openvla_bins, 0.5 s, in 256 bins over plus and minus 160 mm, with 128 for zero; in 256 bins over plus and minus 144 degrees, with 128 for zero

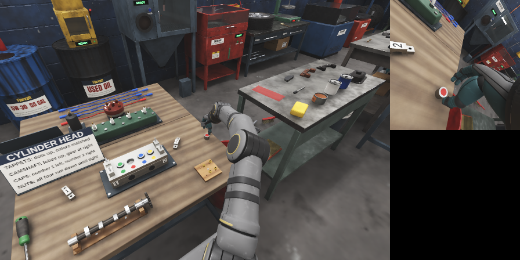R 62 -2 963, 0 76 65, -32 -62 72, 41, tips 12 13 105, 20 66 106, 6 66 106. Base. Camera 696, 0 -76 -65

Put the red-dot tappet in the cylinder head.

129 128 129 128 128 128 128 128 128 128 128 128 128 128 128 128 128 128 128
